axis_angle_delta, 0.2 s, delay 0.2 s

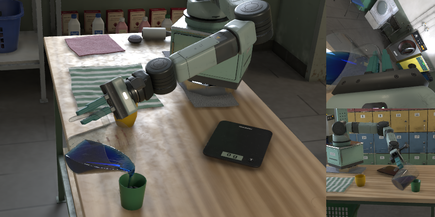R 729 -130 208, 75 -60 -29, -12 -55 82, 13. Camera 1718 386 829, -84 -27 -47, -33 94 6

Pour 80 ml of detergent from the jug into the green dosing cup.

position: 0.0 -0.3 -0.3; rotation: 0.99 -0.17 0.00 1.5; gripper: 0.0
